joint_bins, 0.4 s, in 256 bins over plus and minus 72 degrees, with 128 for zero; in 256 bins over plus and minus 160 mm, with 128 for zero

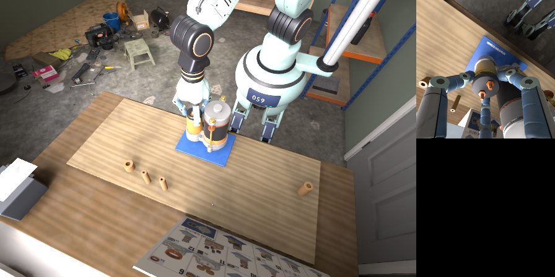R joints 26 16 111 6 45 -122, 387 -194 950, 0 0 -100, -3 100 0, 45, tips 0 -30 146, 27 16 146, -26 15 145. Torso joints 251. Base. Camera 781 -19 1438, -55 -17 -82, -35 93 4

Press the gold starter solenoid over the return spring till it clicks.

128 130 129 128 126 128 54 128 128 128 128 128 128 128 128 128 128 128 128 128
